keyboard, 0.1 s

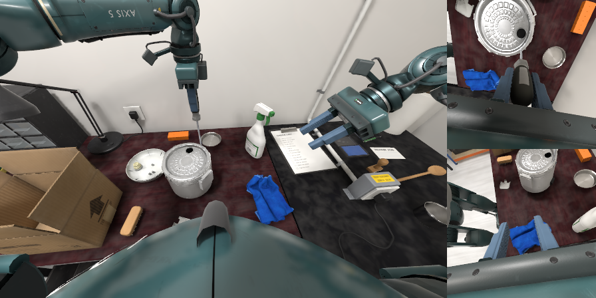R 212 248 269, -71 71 -4, -5 0 100, 42. L -88 238 404, -1 100 1, -7 -1 100, 28. Base. Head -2 47. Camera 577, 0 74 68, 100 0 0

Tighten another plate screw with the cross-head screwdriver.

L> a1 w1 e6 x27
